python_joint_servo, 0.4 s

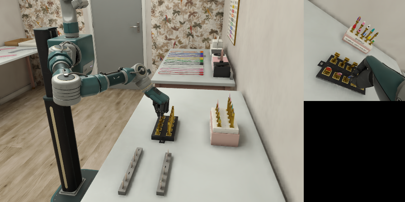R joints 76 61 -83 118 49 -72 71, 536 -188 79, -1 6 -100, 99 -14 -2, 0, tips 15 37 125, 17 51 125, 6 44 71, -10 40 63, -21 39 57. Torso joints 668. Base. Camera 685 -1215 579, -17 91 -39, 98 17 -2
arm.servo_j([1.331, 1.065, -1.452, 2.060, 0.852, -1.254, 1.246])
arm.gripper.move(0.000)
arm.move_thumb(0.015, 0.037, 0.125)
arm.move_index(0.017, 0.051, 0.125)
arm.move_middle(0.006, 0.044, 0.071)
arm.move_ring(-0.010, 0.040, 0.063)
arm.move_little(-0.021, 0.039, 0.057)
torso.move(0.668)
base.move(0.000, 0.000, 0.000)

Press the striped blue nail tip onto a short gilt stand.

arm.servo_j([1.320, 1.059, -1.458, 2.056, 0.836, -1.249, 1.252])
arm.move_thumb(0.015, 0.042, 0.123)
arm.move_index(0.017, 0.049, 0.124)
arm.move_little(-0.021, 0.039, 0.058)
